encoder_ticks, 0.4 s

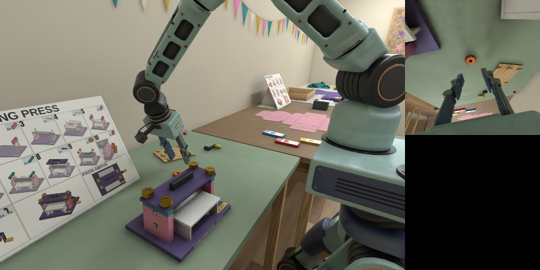R joints -42 49 -23 98 -15 47 -59, 511 81 876, 5 -49 -87, 100 9 1, 52. Torso joints 385. Base. Camera 43 638 1203, 53 -79 -33, -83 -56 3
1569,2604,1785,3164,1883,2579,1376,52,385,0,0,2048

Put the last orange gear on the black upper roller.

1569,2609,1785,3163,1883,2574,1378,52,385,0,0,2048
